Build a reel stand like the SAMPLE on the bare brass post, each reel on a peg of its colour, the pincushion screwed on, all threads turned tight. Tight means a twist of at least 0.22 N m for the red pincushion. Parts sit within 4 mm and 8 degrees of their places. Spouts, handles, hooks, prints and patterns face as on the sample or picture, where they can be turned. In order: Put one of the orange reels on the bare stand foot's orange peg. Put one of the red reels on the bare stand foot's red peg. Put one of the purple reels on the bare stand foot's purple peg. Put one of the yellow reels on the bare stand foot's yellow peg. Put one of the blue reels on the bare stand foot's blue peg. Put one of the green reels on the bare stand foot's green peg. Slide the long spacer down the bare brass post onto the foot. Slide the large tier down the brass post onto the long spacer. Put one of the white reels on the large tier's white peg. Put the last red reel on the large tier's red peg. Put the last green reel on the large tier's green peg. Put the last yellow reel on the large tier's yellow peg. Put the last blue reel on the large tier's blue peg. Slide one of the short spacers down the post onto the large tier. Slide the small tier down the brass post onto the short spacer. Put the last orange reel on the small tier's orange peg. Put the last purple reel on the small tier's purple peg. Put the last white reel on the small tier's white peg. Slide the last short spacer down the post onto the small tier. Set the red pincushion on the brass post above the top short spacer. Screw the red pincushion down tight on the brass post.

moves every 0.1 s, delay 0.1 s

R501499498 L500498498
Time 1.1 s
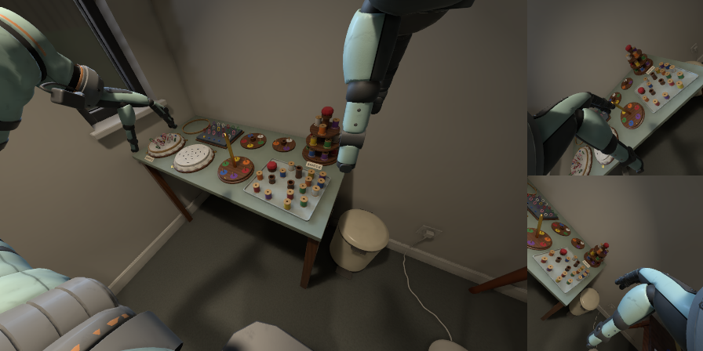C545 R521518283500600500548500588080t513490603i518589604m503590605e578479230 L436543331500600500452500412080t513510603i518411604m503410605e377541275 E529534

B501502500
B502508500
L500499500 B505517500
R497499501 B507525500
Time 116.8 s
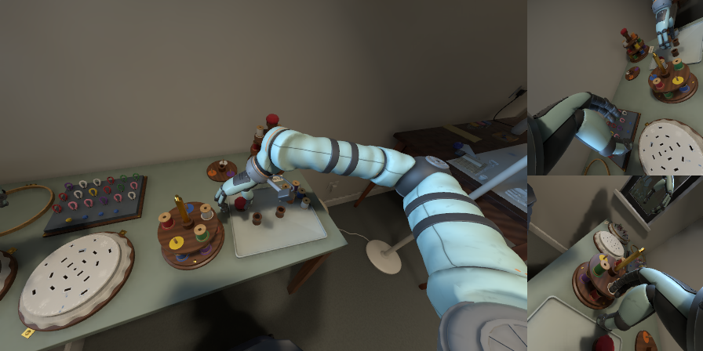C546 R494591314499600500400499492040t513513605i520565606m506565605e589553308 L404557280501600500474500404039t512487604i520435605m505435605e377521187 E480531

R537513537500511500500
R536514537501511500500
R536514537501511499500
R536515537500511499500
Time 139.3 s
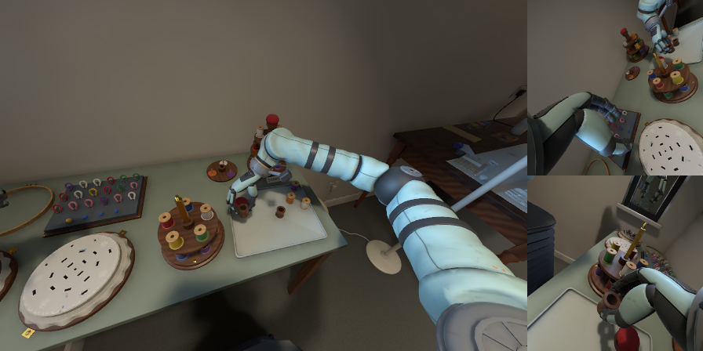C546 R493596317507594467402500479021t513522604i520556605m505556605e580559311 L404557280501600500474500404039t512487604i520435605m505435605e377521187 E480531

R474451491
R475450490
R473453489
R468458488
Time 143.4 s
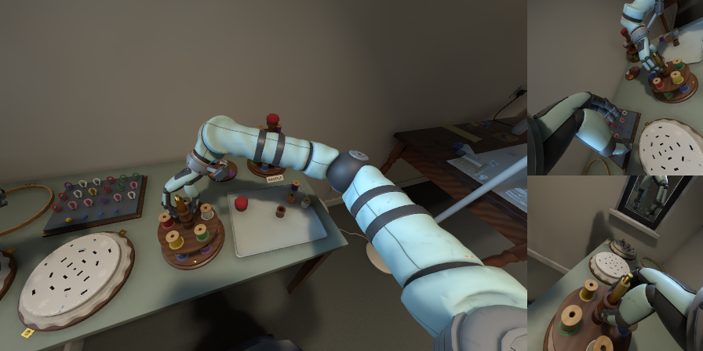C546 R462591306505595468402499479021t512522604i520556605m505556605e553558314 L404557280501600500474500404039t512487604i520435605m505435605e377521187 E480531

hold
Rt500499500i500502500m500502500
Rt500498500i500502500m500502500
Rt500494500i500506500m500507500
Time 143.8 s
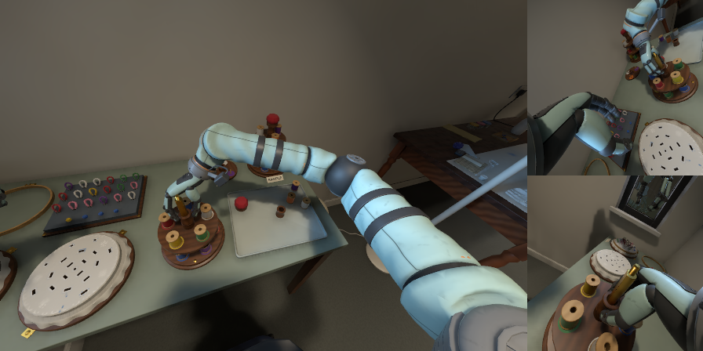C546 R461594306505595468402499479026t512520604i520559605m505558605e553559314 L404557280501600500474500404039t512487604i520435605m505435605e377521187 E480531

Rt500493500i500506500m500507500
Rt500495500
hold
R501497499501501500500t501500500
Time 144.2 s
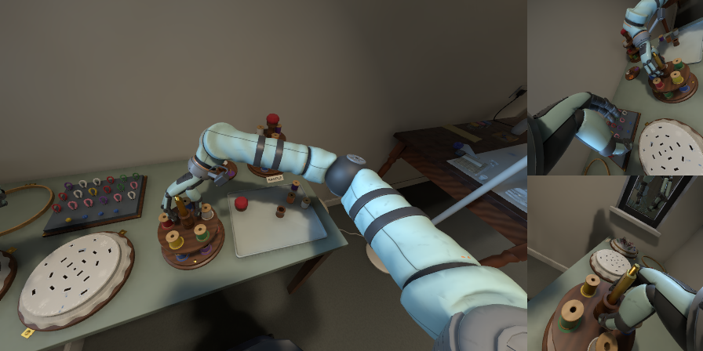C546 R461594306505595469402499479038t512514604i520564605m505565605e553559314 L404557280501600500474500404039t512487604i520435605m505435605e377521187 E480531

R501495501501504500500
R500492506501507500500
R499488514502511500500
R498486524502515499500e502484502
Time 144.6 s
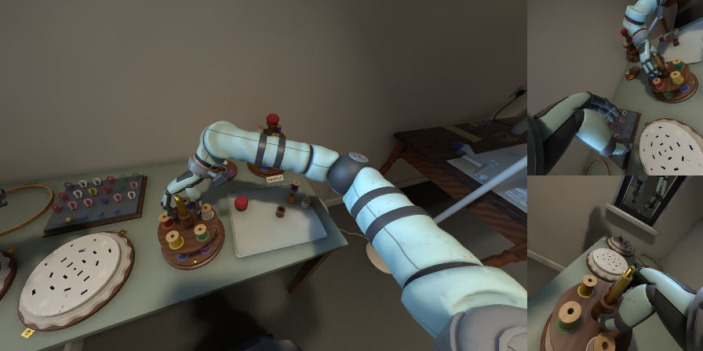C546 R461592307504595469401499485039t513514604i520565605m505565605e554558314 L404557280501600500474500404039t512487604i520435605m505435605e377521187 E480531

R499488534502517499500
R502493541503518499500
R506499544504518499500
R510504543503518499500
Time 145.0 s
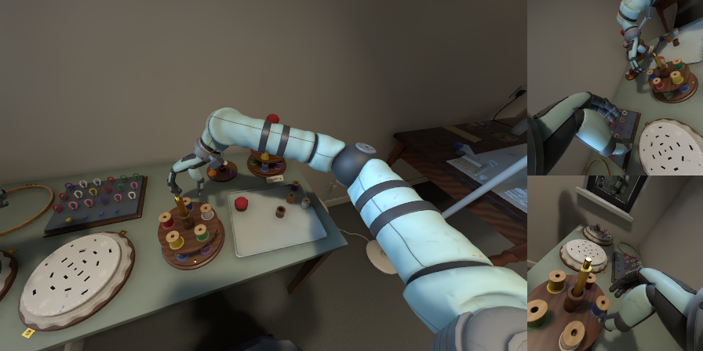C546 R460588325498596473401501513039t513514604i520565605m505566605e555551315 L404557280501600500474500404039t512487604i520435605m505435605e377521187 E480531

R512508542503518499500
R512511541503518499500
R511513541503519498500
R511515541504519498500
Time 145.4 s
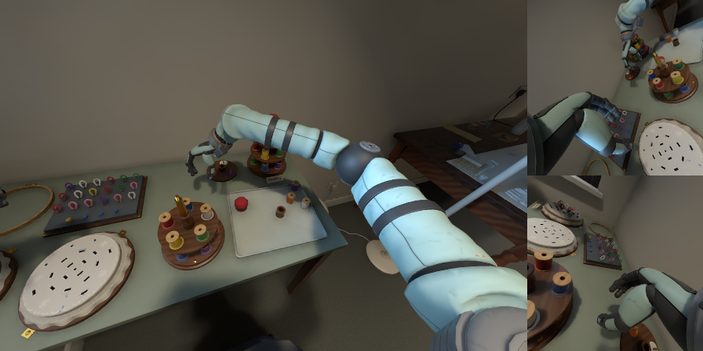C546 R464592341493597477407502536039t513514604i520565605m505566605e557552315 L404557280501600500474500404039t512487604i520435605m505435605e377521187 E480531

R511515540504518499500
R510516540504518499500
R509516540503518498500
R509516538503518498500
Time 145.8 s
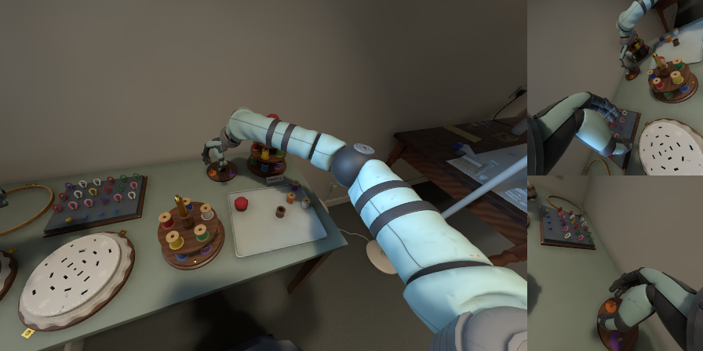C546 R468599360490598484421502561039t513514604i520565605m505566605e554553315 L404557280501600500474500404039t512487604i520435605m505435605e377521187 E480531

R508516535504517499500
R507514530504515499500
R505510520503511499500
R503505510502506499500
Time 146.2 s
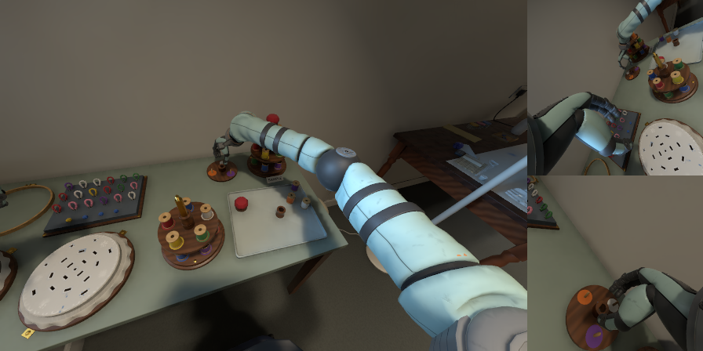C546 R471606376489599490439501579039t513514604i520565605m505566605e546555313 L404557280501600500474500404039t512487604i520435605m505435605e377521187 E480531

R502501503501503500500
hold
hold
hold
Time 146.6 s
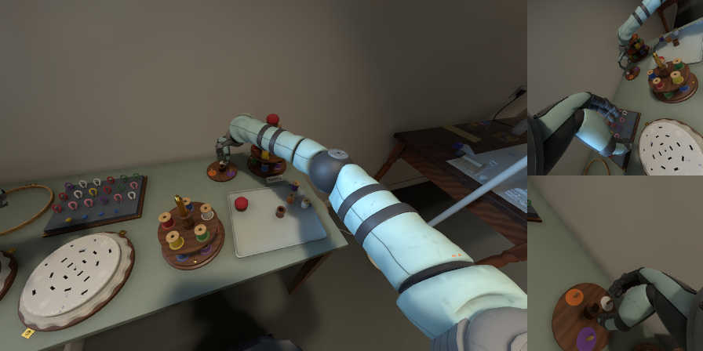C546 R471608380489599492444500583039t513514604i520565605m505566605e543556313 L404557280501600500474500404039t512487604i520435605m505435605e377521187 E480531

hold
R501498497
R500498497
hold
hold
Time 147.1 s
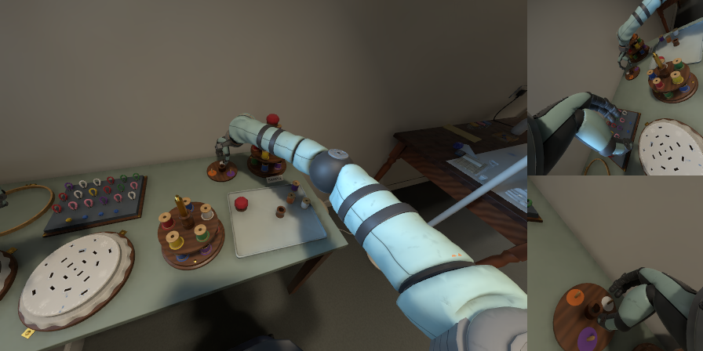C546 R471608379489599493444500583039t513514604i520565605m505566605e543556313 L404557280501600500474500404039t512487604i520435605m505435605e377521187 E480531

R500507497
R499516496t500502500i500497500m500497500
R499518496t500504500i500495500m500495500
R499517497
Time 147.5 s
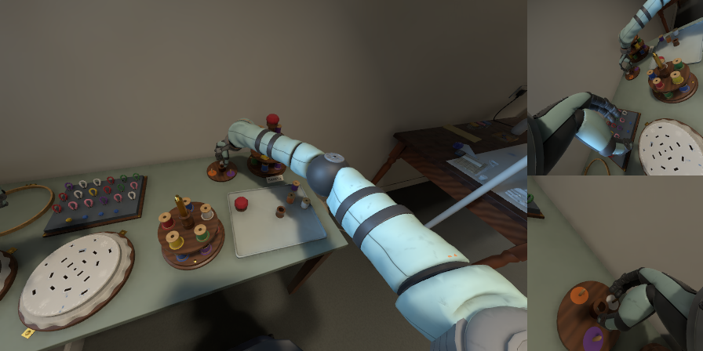C546 R470613379489599492444500583036t513515604i520564605m505564605e542558312 L404557280501600500474500404039t512487604i520435605m505435605e377521187 E480531

R500513497500499500500t500504500i500495500m500495500
R501507498t500503500i500496500m500495500
R501503498t500503500i500495500m500495500
Rt500499500i500495500m500495500
